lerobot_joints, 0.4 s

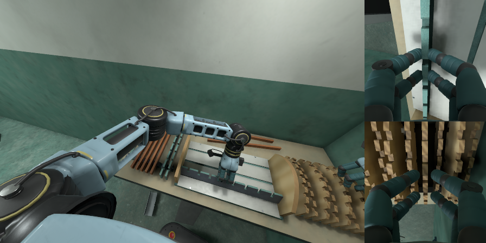R joints 90 64 -94 72 91 -86 91, 524 -453 160, 0 0 -100, 13 -99 0, 15, tips 19 -15 131, 19 16 131, -19 16 131, -19 -16 131. L joints 77 6 -97 75 -79 83 74, 386 -49 72, -37 -6 -93, 92 11 -37, 2, tips 19 9 130, 19 -10 130, -19 -9 130, -19 9 130. Torso joints 756. Base. Camera 130 31 619, 65 29 -70, 41 -91 0
{"right_j1.pos": 90.3, "right_j2.pos": 63.7, "right_j3.pos": -94.4, "right_j4.pos": 72.3, "right_j5.pos": 91.5, "right_j6.pos": -86.1, "right_j7.pos": 91.0, "right_grip.pos": 13, "right_thumb_x.pos": 18.6, "right_thumb_y.pos": -15.0, "right_thumb_z.pos": 131.1, "right_index_x.pos": 18.6, "right_index_y.pos": 15.7, "right_index_z.pos": 131.4, "right_middle_x.pos": -18.6, "right_middle_y.pos": 15.7, "right_middle_z.pos": 131.4, "right_ring_x.pos": -18.6, "right_ring_y.pos": -15.7, "right_ring_z.pos": 131.4, "left_j1.pos": 77.4, "left_j2.pos": 5.9, "left_j3.pos": -96.8, "left_j4.pos": 74.7, "left_j5.pos": -78.7, "left_j6.pos": 83.5, "left_j7.pos": 74.3, "left_grip.pos": 2, "left_thumb_x.pos": 18.6, "left_thumb_y.pos": 8.9, "left_thumb_z.pos": 129.9, "left_index_x.pos": 18.6, "left_index_y.pos": -9.6, "left_index_z.pos": 130.3, "left_middle_x.pos": -18.6, "left_middle_y.pos": -9.4, "left_middle_z.pos": 130.3, "left_ring_x.pos": -18.6, "left_ring_y.pos": 9.2, "left_ring_z.pos": 130.0, "t1.pos": 756.3, "forward.pos": 0.0, "left.pos": 0.0, "turn_left.pos": 0.0}

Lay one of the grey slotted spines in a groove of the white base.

{"right_j1.pos": 90.3, "right_j2.pos": 63.7, "right_j3.pos": -94.4, "right_j4.pos": 72.2, "right_j5.pos": 91.5, "right_j6.pos": -86.1, "right_j7.pos": 91.0, "right_grip.pos": 13, "right_thumb_x.pos": 18.6, "right_thumb_y.pos": -15.3, "right_thumb_z.pos": 131.2, "right_index_x.pos": 18.6, "right_index_y.pos": 15.6, "right_index_z.pos": 131.4, "right_middle_x.pos": -18.6, "right_middle_y.pos": 15.6, "right_middle_z.pos": 131.4, "right_ring_x.pos": -18.6, "right_ring_y.pos": -15.6, "right_ring_z.pos": 131.4, "left_j1.pos": 76.2, "left_j2.pos": 5.3, "left_j3.pos": -97.2, "left_j4.pos": 72.0, "left_j5.pos": -78.9, "left_j6.pos": 82.8, "left_j7.pos": 72.3, "left_grip.pos": 0, "left_thumb_x.pos": 18.6, "left_thumb_y.pos": -11.7, "left_thumb_z.pos": 118.2, "left_index_x.pos": 18.6, "left_index_y.pos": 22.9, "left_index_z.pos": 108.8, "left_middle_x.pos": -18.6, "left_middle_y.pos": 22.4, "left_middle_z.pos": 109.0, "left_ring_x.pos": -18.6, "left_ring_y.pos": -22.3, "left_ring_z.pos": 109.0, "t1.pos": 756.3, "forward.pos": -0.2, "left.pos": 0.0, "turn_left.pos": 0.0}
